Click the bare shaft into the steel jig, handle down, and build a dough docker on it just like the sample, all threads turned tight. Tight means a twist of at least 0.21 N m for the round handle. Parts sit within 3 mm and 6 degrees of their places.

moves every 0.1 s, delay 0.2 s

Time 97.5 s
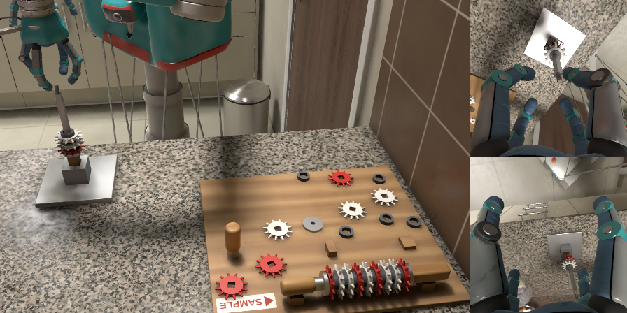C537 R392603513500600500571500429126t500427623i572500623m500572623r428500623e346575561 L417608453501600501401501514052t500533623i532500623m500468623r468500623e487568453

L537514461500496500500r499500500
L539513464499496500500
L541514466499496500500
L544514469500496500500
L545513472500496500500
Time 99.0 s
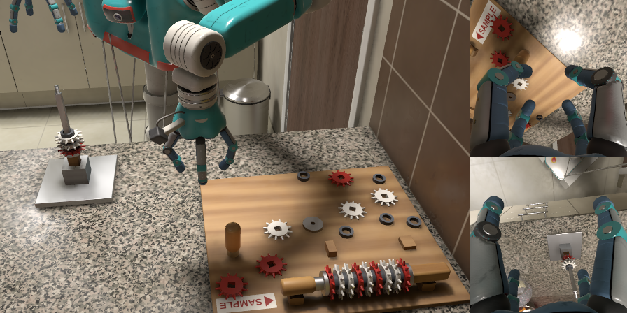C537 R393603512500600500571500429126t500427623i572500623m500572623r428500623e346575561 L490630411500600501400500490057t500535623i535500623m500465623r465500623e532570469

L552513515500496500500
L551513519500496500500
L549513523500496500500e516489525
L547513527500496500500e515490526
L544513530500496500500e513490526
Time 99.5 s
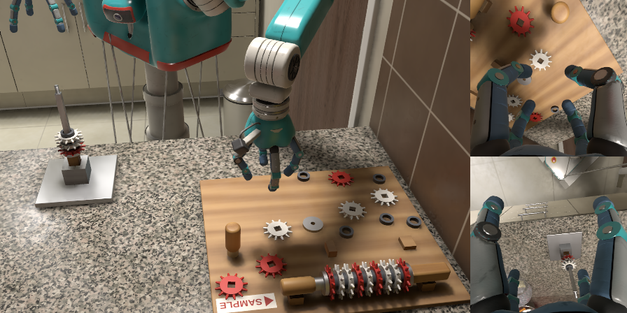C537 R393603513500600500571500429126t500427623i572500623m500572623r428500623e346575561 L518639418500600500402500482057t500535623i535500623m500465623r465500623e543563482

L544514533500496499500
L541513535500496500500
L538513538500495500500
L535514541500495500500
L533515542500496500500
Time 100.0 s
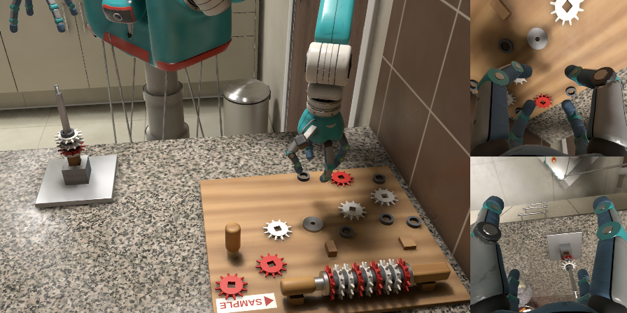C537 R393603513500600500571500429126t500427623i572500623m500572623r428500623e346575561 L544648436500600500403500474057t500535623i535500623m500465623r465500623e550556499

L527517537500497500500e506498519
L521521530500497500500e506503511
L513524518
L507524509
L502514503
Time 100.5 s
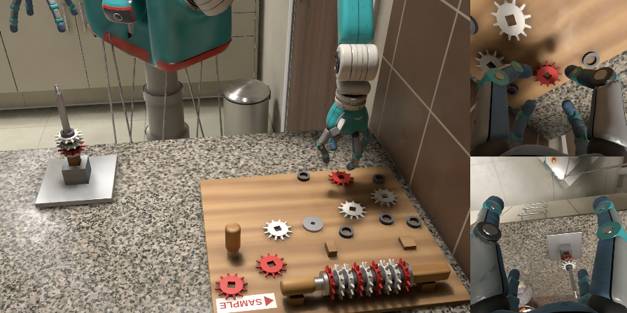C537 R393603513500600500571500429126t500427623i572500623m500572623r428500623e346575561 L559658456500600500406500467057t500535623i535500623m500465623r465500623e553555506

hold
L500499500
hold
L501500500
L500506500500499500500
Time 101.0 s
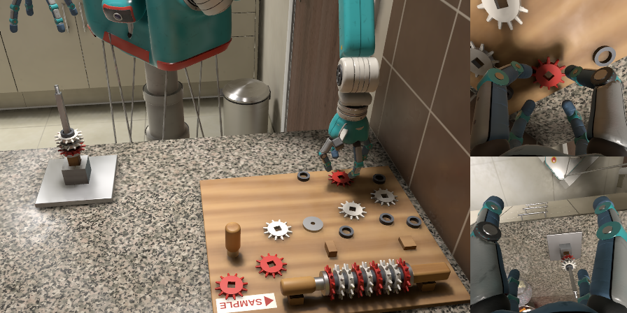C537 R393603513500600500571500429126t500427623i572500623m500572623r428500623e346575561 L560664457500600500406500467057t500535623i535500623m500465623r465500623e553556504

L500513500
L500514500500499500500
L500512499500499500500
L500510499
L500508501
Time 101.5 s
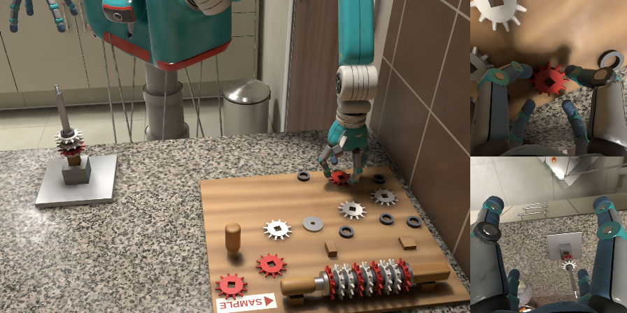C537 R393603513500600500571500429126t500427623i572500623m500572623r428500623e346575561 L560669456500600500406500466057t500535623i535500623m500465623r465500623e552558501

L500504501
hold
Lt500492500i492500500m500508500r508500500
Lt500489500i488500500m500512500r512500500
L500501501t500489500m500512500
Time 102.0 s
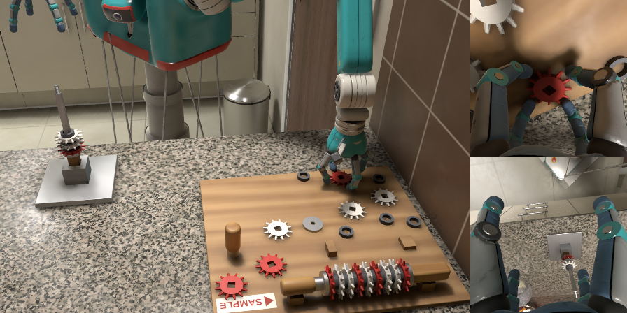C537 R393603513500600500571500429126t500427623i572500623m500572623r428500623e346575561 L560672456500600500406500465055t500534623i535500623m500466623r465500623e552560498

Lt500491500i488500500m500510500r511500500
Lt500495499i493500498m500508498r508500498
Lt500490496i486500494m500516494r514500494
Lt500486493i480500490m500521489r520500490
Li482500491m500520490r519500491
Li483500492m500519491r518500492
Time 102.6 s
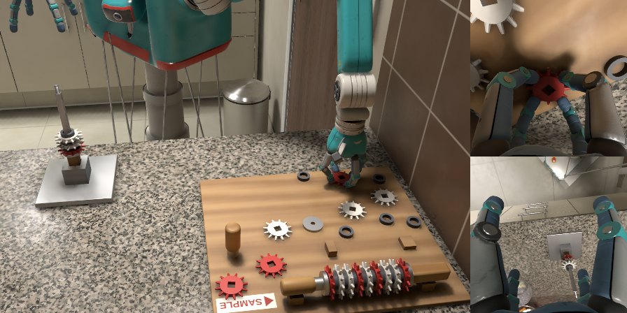C537 R393603513500600500571500429126t500427623i572500623m500572623r428500623e346575561 L560672456500600500406500465035t500524623i524500622m500476623r476500623e552560498

hold
Li483500493
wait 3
L500487500
L497474499
L487465494
L474463488500501500500e498488513
L463469482500502500500e497492504
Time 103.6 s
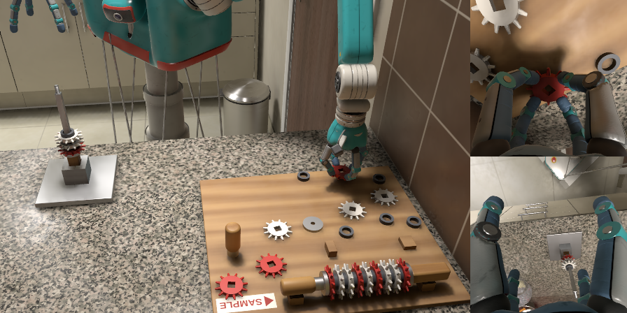C537 R393603513500600500571500429126t500427623i572500623m500572623r428500623e346575561 L559665456500600500406500465035t500524623i524500622m500476623r476500622e552558501

L456477479500502500500e495497493
L453481479501502500500
L451481481501502500500
L450480484500502501500
L450480486499503501500
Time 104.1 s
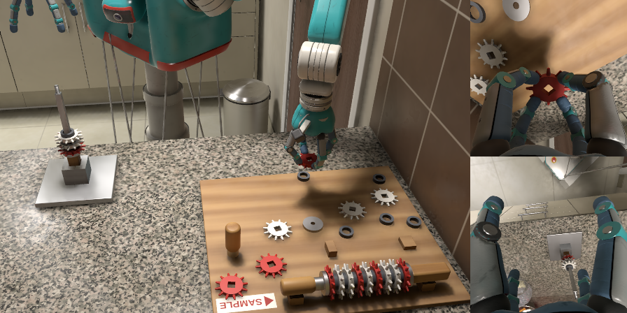C537 R393603513500600500571500429126t500427623i572500623m500572623r428500623e346575561 L537651445501600501405501469035t500524623i524500622m500476623r476500622e550553502

L450480488500503500500
L450480490500502500500
L449480492500502500500
L449480494500502500500
L449480496500502500500
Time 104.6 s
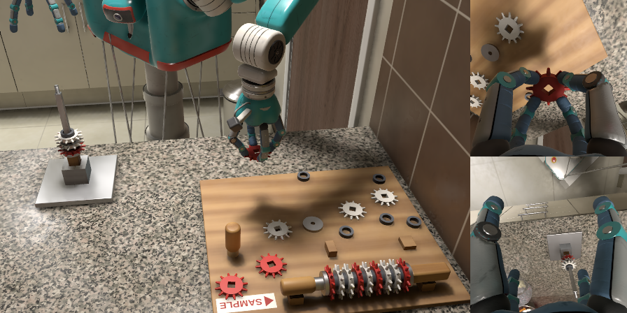C537 R393603513500600500571500429126t500427623i572500623m500572623r428500623e346575561 L506639438501600501404501474035t500524623i524500622m500476623r476500622e546557490

L448480498500503501500
L448480500500503501500
L449479502500502500500
L449479504500502500500
L448480506500502500500
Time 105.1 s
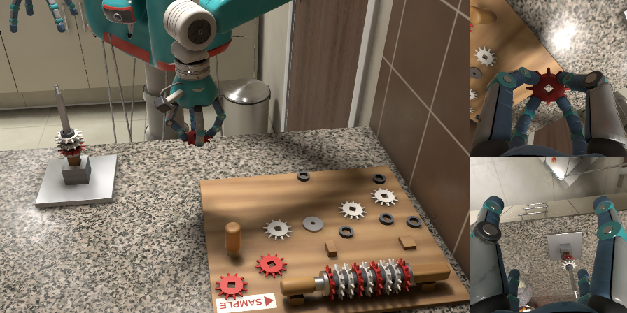C537 R393603513500600500571500429126t500427623i572500623m500572623r428500623e346575561 L480630437501600501402501478035t500524623i524500622m500476623r476500622e540563478

L448480508500502500500e465513470
L449480510500502500500
L450480513500503500500
L451481514500503500500
L451480517
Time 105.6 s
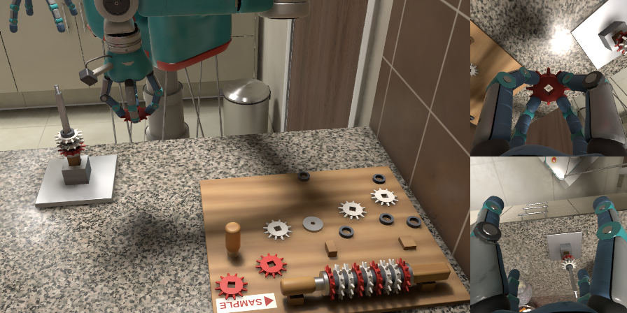C537 R393603513500600500571500429126t500427623i572500623m500572623r428500623e346575561 L452619441501600501402501482035t500524623i524500622m500476623r476500622e523572462

L451481520500502500500
L453481521
L455482522500502501500
L461488521500502501500e460492499
L468496517499502500500e469488502
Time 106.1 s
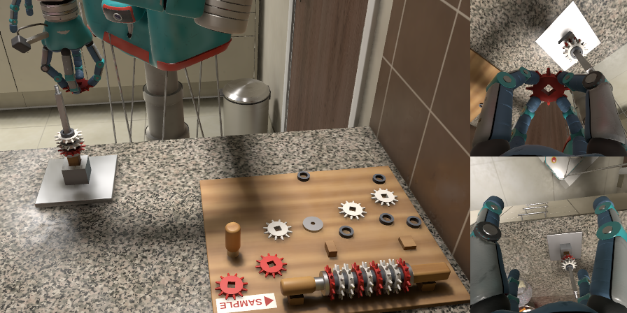C537 R392603512500600500571500429126t500427623i572500623m500572623r428500623e346575561 L425609451502600501401502486035t500524623i524500622m500476623r476500622e496574453

L481506511e482495501
L492513506
L499510502
L501503501
hold
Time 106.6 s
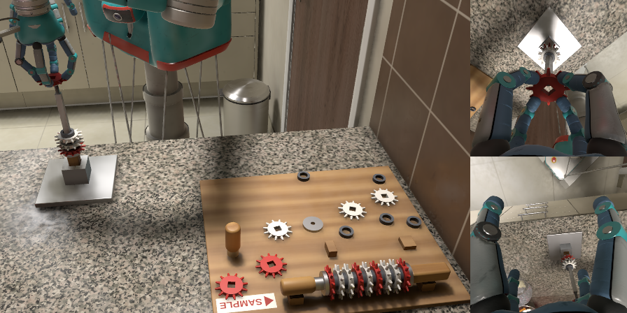C537 R393603512500600500571500429126t500427623i572500623m500572623r428500623e346575561 L413611457502600501401502488035t500524623i524500622m500476623r476500622e482572452

Li484501493m500518492r517501492
hold
hold
L502503502501500500500i484501493r517501492
L503508503i484501493r517501492
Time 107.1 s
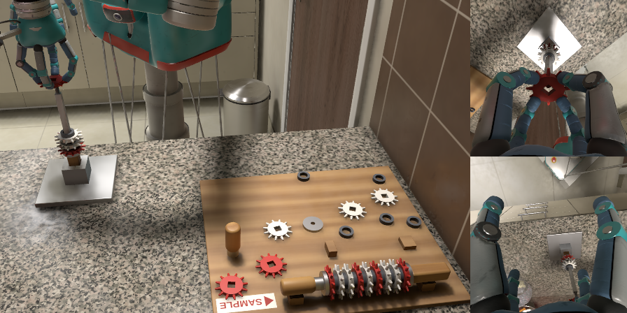C537 R393603512500600500571500429126t500427623i572500623m500572623r428500623e346575561 L413612457501600500401501488035t500524623i524500622m500476623r476500622e483572452

L502510503i484501494r517501493
L501509502i484501494r517501493
L501506501i484501494r517501493
L501503501i483501493r517501492
L501503501i483501493r517501492
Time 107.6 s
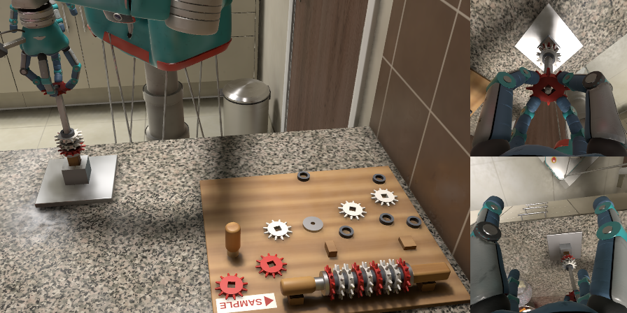C537 R393603512500600500571500429126t500427623i572500623m500572623r428500623e346575561 L414616458502600501401502488035t500524623i524500622m500476623r476500622e484574452

L501503501i484501493r517501492
Li484501493r517501493
Li483501493r517501493
Li483501493r517501493
Li484501493r517501492
L500500500i484501493r517501492
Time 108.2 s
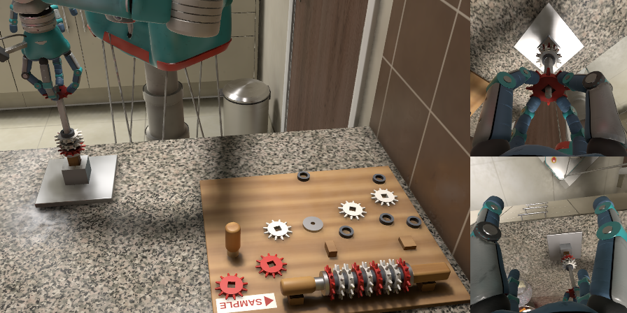C537 R393603512500600500571500429126t500427623i572500623m500572623r428500623e346575561 L414618458501600501401502488035t500524623i524500622m500476623r476500622e484575452

L500509501i484501493r517501492
L501519501i484502493r517501493
L501524501i484502493r517502493
L501525501t500490496i487501496m500514495r513501495
L501520501t500496499i496500499m500505499r505500499
L501513501t500501500i501500500m500499500r499500500
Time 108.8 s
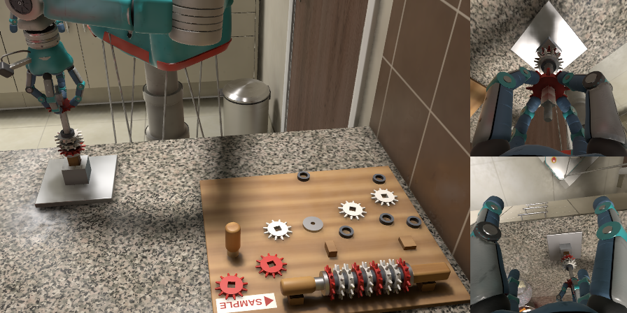C537 R393603512500600500571500429126t500427623i572500623m500572623r428500623e346575561 L414627458502600501401502488035t500524623i524500622m500476623r476500622e484579451

L501506501t500502500i502500500m500498500r498500500
Lt500503500i503500500m500497500r497500500
Lt500504500i504500500m500496500r496500500
Lt500505500i505500500m500495500r496500500
Lr496500500
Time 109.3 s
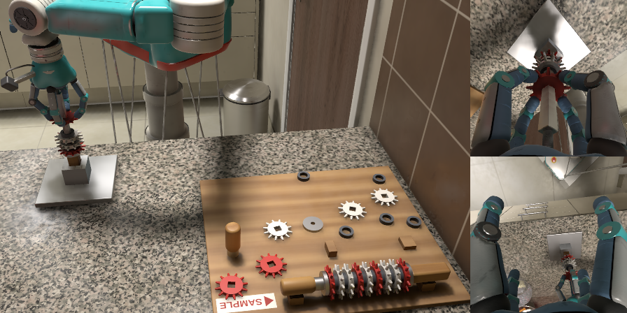C537 R393603512500600500571500429126t500427623i572500623m500572623r428500623e346575561 L414632458502600501401502488041t500527623i527500623m500473623r473500623e485582451

L500496501
L500486501
L500473500
L501459500
L502451500t500496500i497500500m500504500r504500500
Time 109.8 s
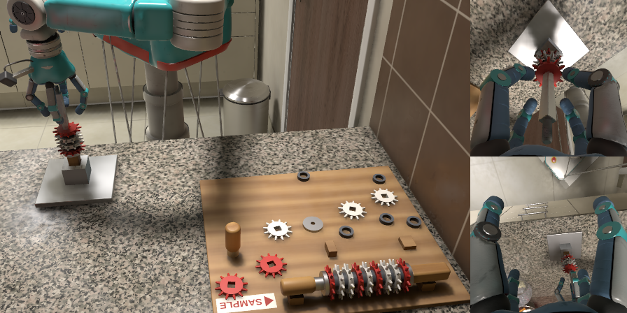C537 R393603512500600500571500429126t500427623i572500623m500572623r428500623e346575561 L414629458501600501401502488049t500531623i532500623m500469623r469500623e484581451

L511455495i496500500m500505500
L523466490500498500500t500495500i496500500m500505500r504500500
L536487484500497500500t500496500i496500500m500505500r504500500
L544506481500497500500t500497500i496500500r504500500e545498505
L547516481500496500500t500497499i495500499m500506498r505500499
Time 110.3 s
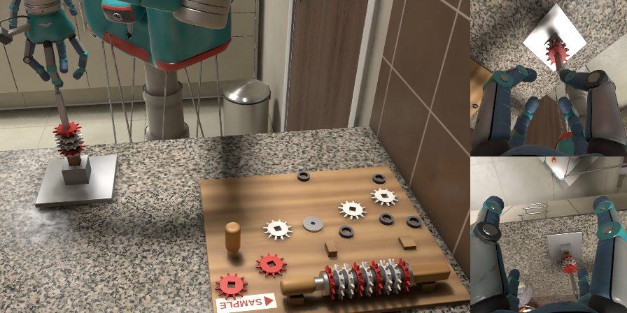C537 R392603513500600500571500429126t500427623i572500623m500572623r428500623e346575561 L423608453501600501401501486039t500526623i528500623m500474623r473500623e492571453

L547517481500496500500t500499500i498500500m500501500r502500500
L547517481499496500500t500496499i495500498m500506498r505500498
L548517482499496500500t500501501i501500501m500499501r499500501
L548517483500496500500t500501501i500500501m500498501
L548517484500496500500m500497501
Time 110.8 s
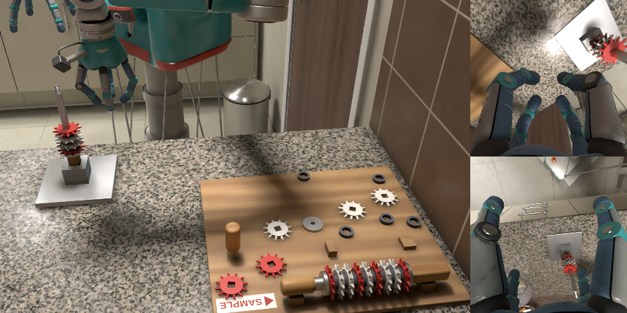C537 R393603512500600500571500429126t500427623i572500623m500572623r428500623e346575561 L448618443501600501402501478030t500522622i523500622m500479622r478500622e518571459

L548517484500496500500
L549517484500496500500
L549517484500496500500
L548517484500496500500
L548516484500496500500
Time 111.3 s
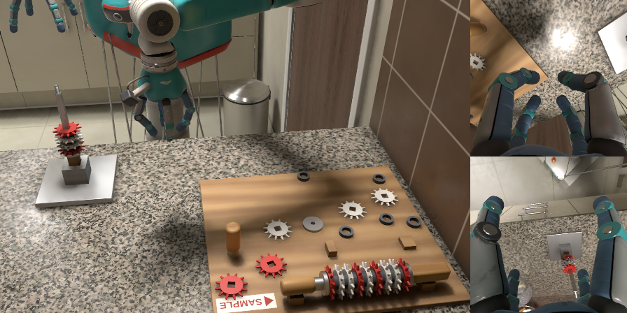C537 R393603512500600500571500429126t500427623i572500623m500572623r428500623e346575561 L472627434500600501404501472035t500524623i524500623m500476623r476500623e532568469

L549516485500497500500
L549516486499497500500
L549516486499496500500
L549515486500496499500
L550515487500496499500e505501506
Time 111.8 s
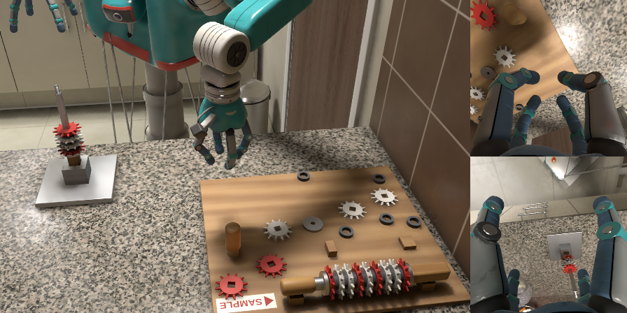C537 R393603513500600500571500429126t500427623i572500623m500572623r428500623e346575561 L501638425500600500407500464035t500524623i524500623m500476623r476500623e542563480

L550515488500497500500
L550515490500497500500
L551515491499496500500
L551515492499496500500
L551515493500497500500
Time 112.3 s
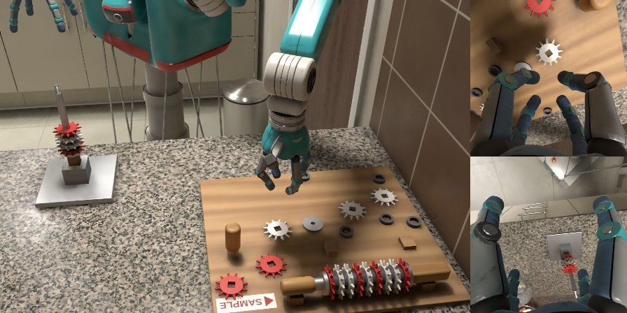C537 R393603513500600500571500429126t500427623i572500623m500572623r428500623e346575561 L526646419500600501409501458035t500524623i524500623m500476623r476500623e543563482

L550515494500497500500
L543518495
L534522497500498499500
L521524498
L510523500
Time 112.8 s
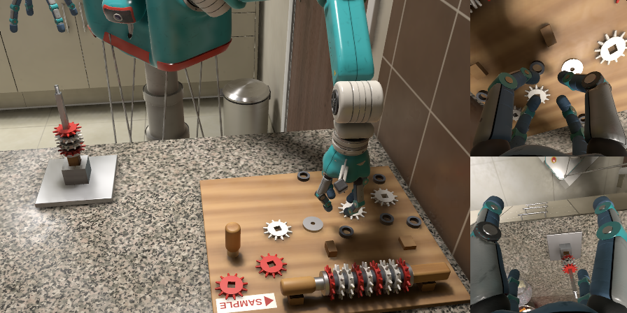C537 R393603513500600500571500429126t500427623i572500623m500572623r428500623e346575561 L551656415500600500411500454035t500524623i524500623m500476623r476500623e542567479

L503514501
hold
hold
L500499500
hold
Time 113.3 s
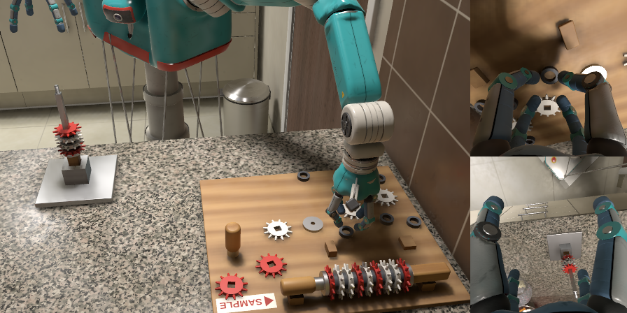C537 R393603513500600500571500429126t500427623i572500623m500572623r428500623e346575561 L555664415500600500412500453035t500524623i524500623m500476623r476500623e540573474

L500500500
L499505500
L499511500
L500513500
L500511500
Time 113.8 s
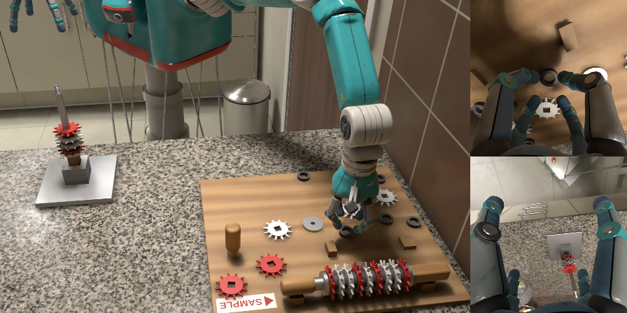C537 R393603513500600500571500429126t500427623i572500623m500572623r428500623e346575561 L555666415500600500412500453035t500524623i524500623m500476623r476500623e540574474

L500509500
L500508501
L500505501
hold
hold
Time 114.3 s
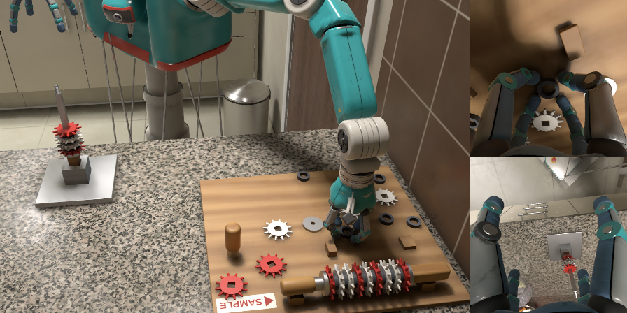C537 R393603513500600500571500429126t500427623i572500623m500572623r428500623e346575561 L555671414500600500412500453035t500524623i524500623m500476623r476500623e539577472

Lt500496500i496500500m500504500r505500500
Lt500490500i495500500m500510500r510500500
Lt500495500i495500500m500508500r505500500
Lt500494500i495500500r506500500
Lt500499500i495500500m500500499r501500500
Lt500498499i498500499m500503499r502500499
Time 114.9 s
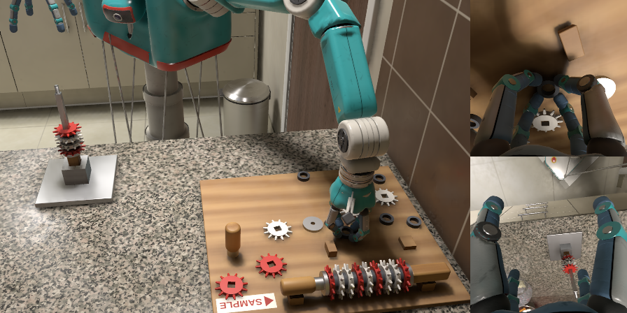C537 R392603513500600500571500429126t500427623i572500623m500572623r428500623e346575561 L555671414500600500412500453023t500518624i519500624m500482624r482500624e539577472

Lt500493497i491500496m500511496r510500496
Lt500488494i485500492m500518491r517500491
Lt500485492i480500489m500522488r521500488
L501501501r520500489
Lt500486493i481500490m500520489r519500490
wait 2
L501488501
L498474501
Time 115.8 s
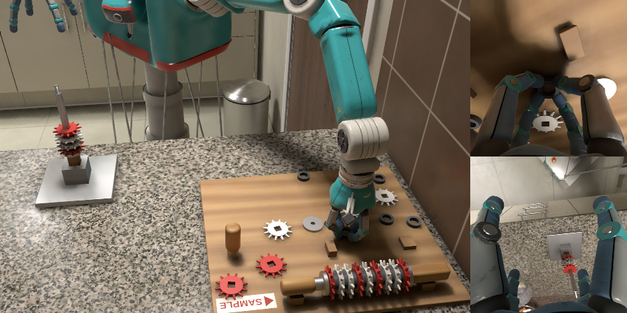C537 R393603513500600500571500429126t500427623i572500623m500572623r428500623e346575561 L555672414500600500412500453020t500517623i517500623m500483623r484500623e538577472

L486464500
L472462500
L460469500
L453477501
L449481502
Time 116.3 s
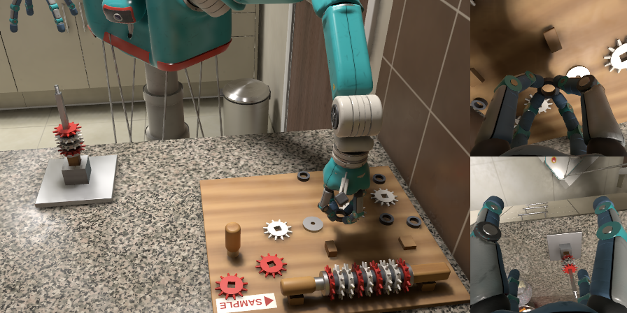C537 R393603513500600500571500429126t500427623i572500623m500572623r428500623e346575561 L548658414500600500412500453020t500517623i517500623m500483623r484500623e541569477

L448481503
L449481504
L450481505
L449481507
L449481508
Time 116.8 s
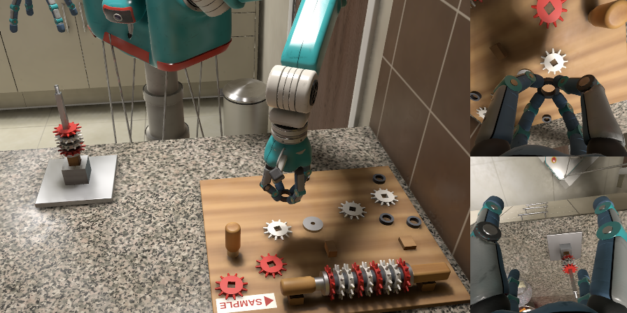C537 R393603513500600500571500429126t500427623i572500623m500572623r428500623e346575561 L521648416501600500412501453020t500517623i517500623m500483623r484500623e541566479

L450480510
L451481511
L451481513
L450481514
L451480515e483502485
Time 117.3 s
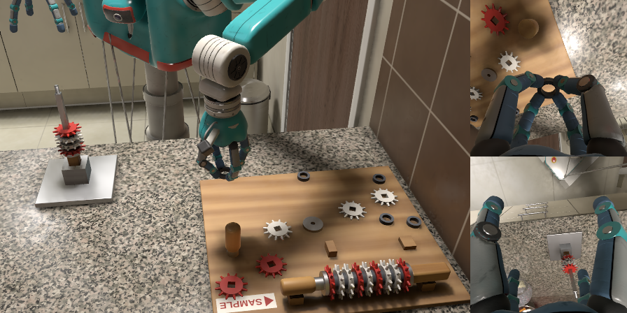C537 R393603513500600500571500429126t500427623i572500623m500572623r428500623e346575561 L494638420501600501412501453020t500517623i517500623m500483623r484500623e538567474

L452480516e481502484
L450479518
L453482520
L453480520
L454480521
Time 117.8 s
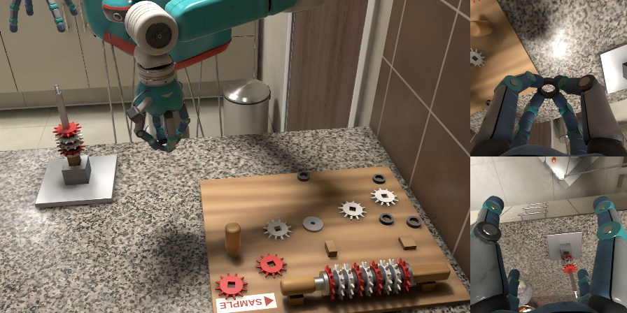C537 R393603513500600500571500429126t500427623i572500623m500572623r428500623e346575561 L464627430501600501412501453020t500517623i517500623m500483623r484500623e525570463

L455480522
L455480523e464497487
L456480524
L456479526
L457479527
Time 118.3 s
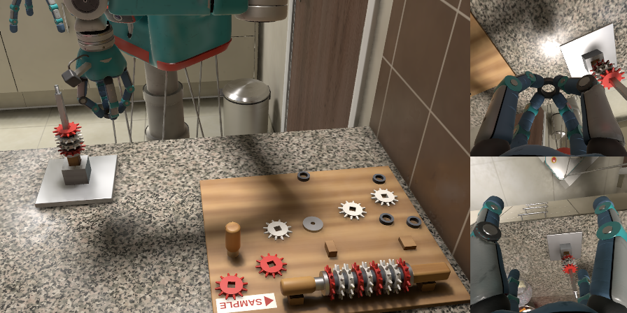C537 R393603512500600500571500429126t500427623i572500623m500572623r428500623e346575561 L441617440501600501412501453020t500517623i517500623m500483623r484500623e510571457

L459480527
L465486525
L472494520
L483506512
L493513506
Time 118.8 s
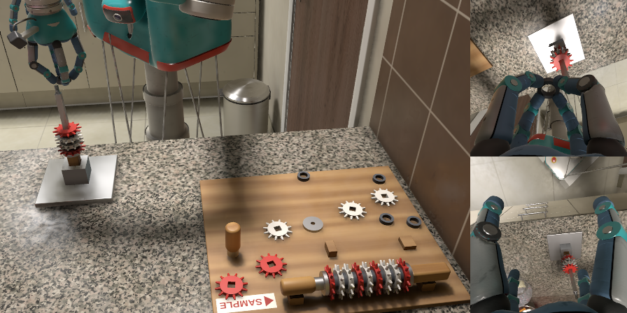C537 R392603513500600500571500429126t500427623i572500623m500572623r428500623e346575561 L418608454501600501412502453020t500517623i517500623m500483623r484500623e488568453

L499510503
hold
hold
hold
L501504502500499500500
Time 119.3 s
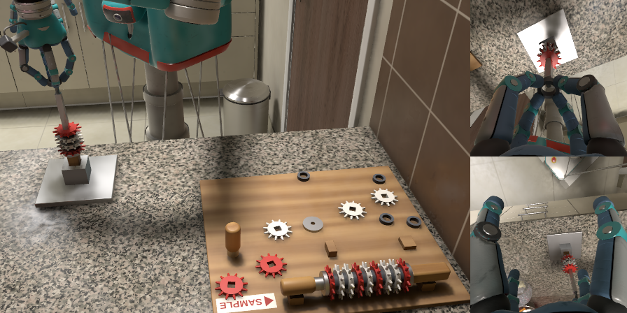C537 R393603512500600500571500429126t500427623i572500623m500572623r428500623e346575561 L413612457501600501412502453020t500517623i517500623m500483623r484500623e484570453

L501509503
L501510503500500500500
L501508502
L501506501
L501504501
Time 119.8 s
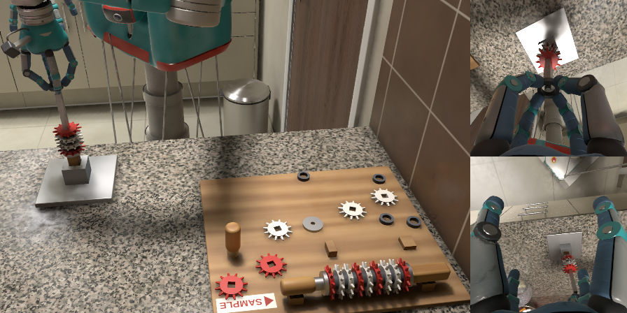C537 R393603512500600500571500429126t500427623i572500623m500572623r428500623e346575561 L413615458501600501412502452020t500517623i517500623m500483623r484500623e484572452

L501503501
L501502500
hold
hold
hold
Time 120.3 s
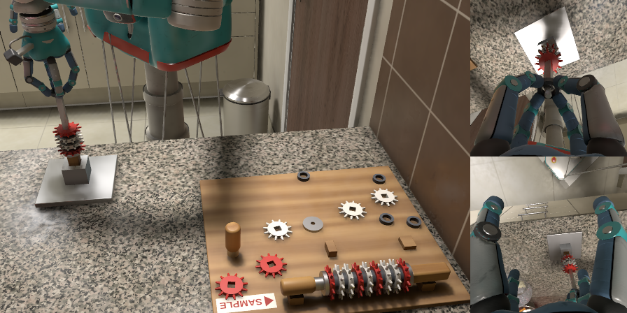C537 R393603512500600500571500429126t500427623i572500623m500572623r428500623e346575561 L414618458501600501412502452020t500517623i517500623m500483623r484500623e484573452

hold
hold
L501498502
hold
hold
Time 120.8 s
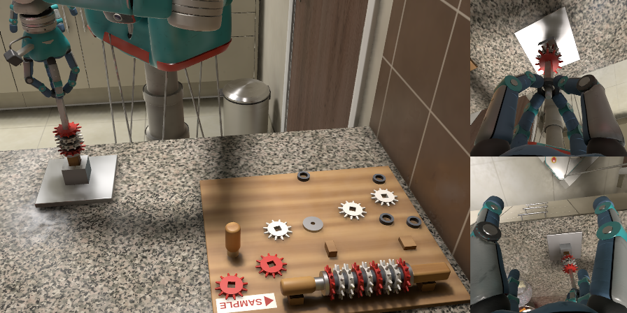C537 R393603512500600500571500429126t500427623i572500623m500572623r428500623e346575561 L414618458501600501412502452020t500517623i517500623m500483623r484500623e484573452

hold
L501509500
L501520501
L501525501
L501525501t500490495i485499493m500516492r514499493
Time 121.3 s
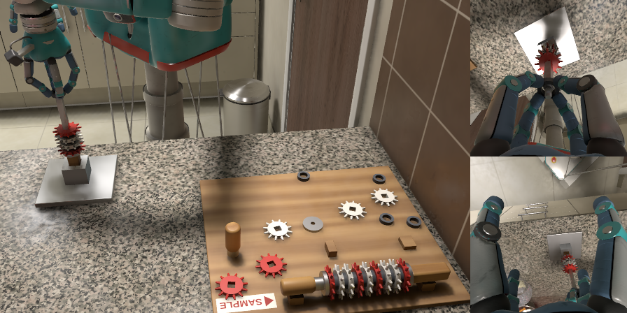C537 R393603513500600500571500429126t500427623i572500623m500572623r428500623e346575561 L414620458501600501412502452020t500517623i517500623m500483623r484500623e485574452

L501520502t500497499i495500498m500506498r505500498
L501513501t500501500i501500500m500499500r499500500
L501506501t500502500i502500500m500498500r498500500
Lt500503500i503500500m500497500r497500500
Lt500504500i504500500m500496500r496500500
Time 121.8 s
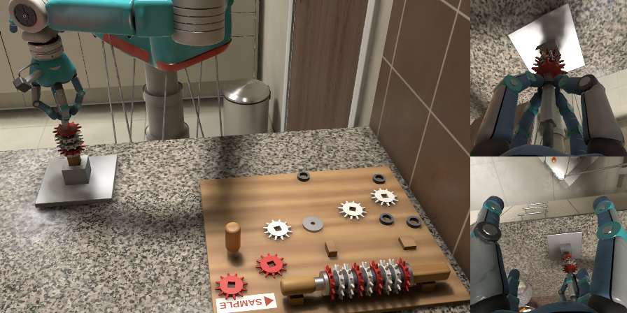C537 R393603512500600500571500429126t500427623i572500623m500572623r428500623e346575561 L414632458501600501412502452023t500519623i519500623m500482624r482500623e485579451

Lt500506500i506500500m500493500r494500500
hold
Lr496500500
hold
L500490500e499493501
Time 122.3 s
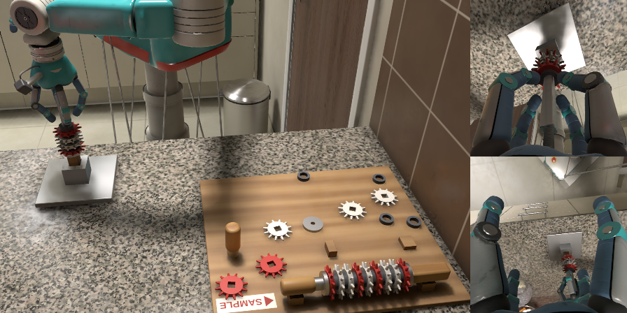C537 R393603512500600500571500429126t500427623i572500623m500572623r428500623e346575561 L414632458501600501412502452035t500525623i524500623m500476623r477500623e485579451

L500478500
L500464501
L501454501t500501500i502500500m500499500r498500500
L507454496t500509500i510500500m500491500r490500500
L515460489t500509500
